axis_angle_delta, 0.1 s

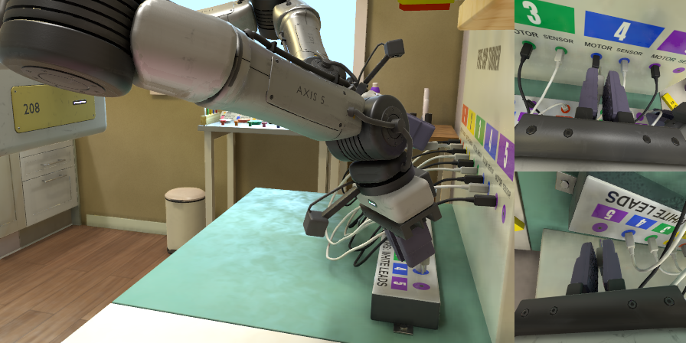R 673 -97 93, 38 24 -90, -54 84 0, 10. L 680 52 217, 92 -3 -39, -3 -100 0, 10. Base. Camera 635 -706 323, -26 94 -22, 96 27 1

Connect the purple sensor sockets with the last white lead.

right position: 0.0 0.1 -0.4; rotation: 0.94 -0.09 -0.33 0.2; gripper: 0.0
left position: 0.0 0.1 0.0; rotation: -0.24 0.72 0.65 0.2; gripper: 0.0
base: 0.0 0.0 0.0
